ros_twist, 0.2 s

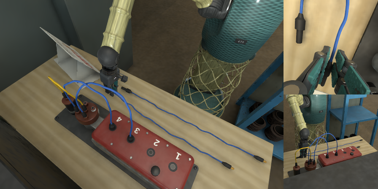R 724 -588 930, 3 -10 -99, 97 -23 5, 15. Camera 1124 -274 1566, -55 -20 -81, -35 94 1

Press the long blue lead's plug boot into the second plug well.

twist: {linear: {x: -0.056, y: -0.123, z: 0.202}, angular: {x: 0.32, y: -0.11, z: -0.10}}
gripper: {position: 0.010}
